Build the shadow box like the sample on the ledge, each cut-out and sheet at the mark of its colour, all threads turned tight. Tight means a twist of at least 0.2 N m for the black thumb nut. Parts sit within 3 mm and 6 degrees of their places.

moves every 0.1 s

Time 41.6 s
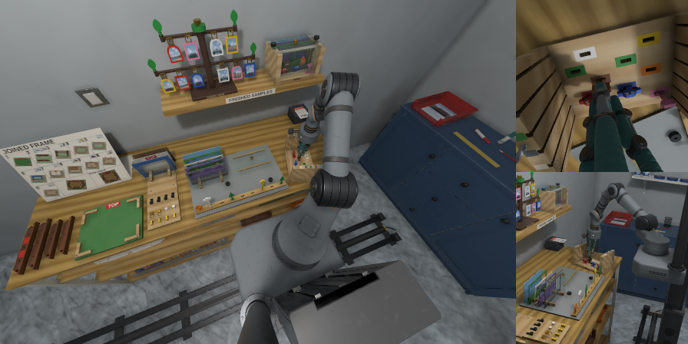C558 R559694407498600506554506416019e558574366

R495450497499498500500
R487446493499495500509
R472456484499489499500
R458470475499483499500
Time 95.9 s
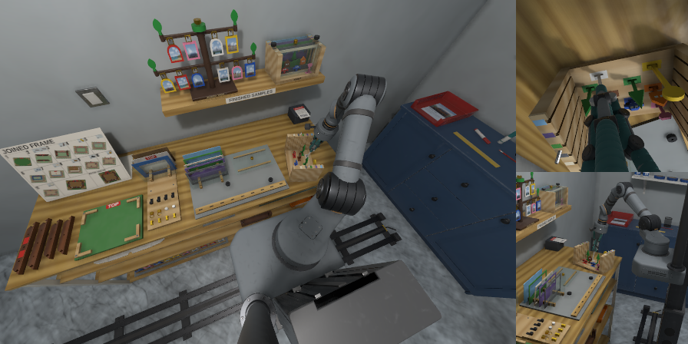C558 R575690409490599512553516417011e573574360

hold
hold
R500500500
R498501501499500498500
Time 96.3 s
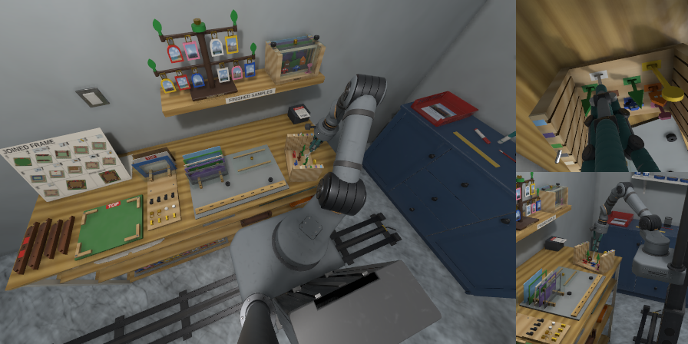C558 R575690409490599513553516416011e573574360

R496502502498499496500
R495503504497499494500
R495503505496500494500
R495502505495500495500
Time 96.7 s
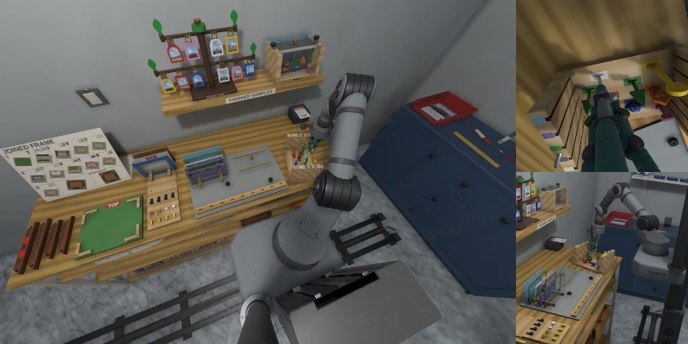C558 R573691410497600507554507416011e568575364

R496501505495500496500
R497501504497500497511
R499501502
hold
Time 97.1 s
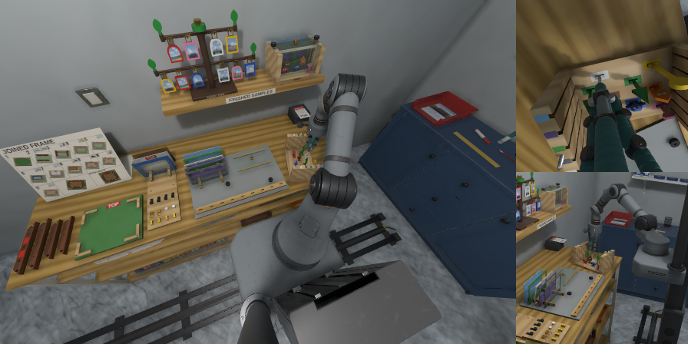C558 R572691411501600502554501416021e564577367

hold
hold
hold
hold
